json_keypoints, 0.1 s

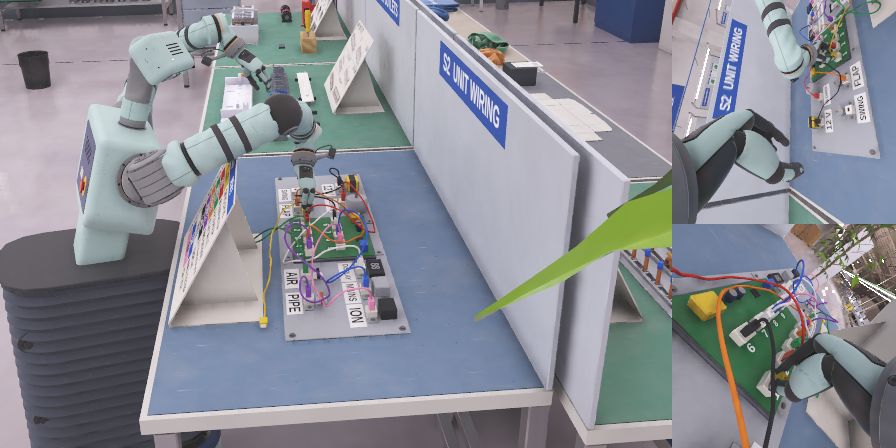R 499 -106 846, -10 2 -99, -25 -97 0, 3, tips 12 28 104, 14 50 105, 6 38 53. L 489 239 1082, 37 19 -91, -53 85 -3, 17, tips 12 -19 104, 13 -60 105, 5 -36 62. Base. Camera -53 -1879 1660, 30 86 -42, 94 -34 -2
{"right": {"points": [510.8, -108.6, 965.7, 501.8, -94.4, 846.3, 496.0, -116.7, 846.3], "thumb": [12.0, 28.0, 104.2], "index": [13.5, 49.6, 105.4], "middle": [5.6, 37.8, 52.6]}, "left": {"points": [444.7, 215.3, 1190.9, 479.0, 254.2, 1081.2, 498.6, 223.1, 1082.4], "thumb": [12.4, -18.8, 104.3], "index": [13.0, -60.0, 105.4], "middle": [5.2, -36.4, 62.0]}, "base": [0.0, 0.0, 0.000]}

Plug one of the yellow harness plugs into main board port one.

{"right": {"points": [510.3, -108.8, 964.5, 500.8, -96.0, 845.2, 495.8, -115.4, 845.2], "thumb": [13.6, 30.0, 102.2], "index": [14.6, 47.6, 102.9], "middle": [5.6, 36.8, 58.7]}, "left": {"points": [445.4, 215.1, 1191.2, 479.7, 254.2, 1081.5, 499.4, 222.8, 1082.7], "thumb": [12.5, -18.4, 104.3], "index": [12.9, -60.6, 105.4], "middle": [5.1, -36.5, 62.2]}}
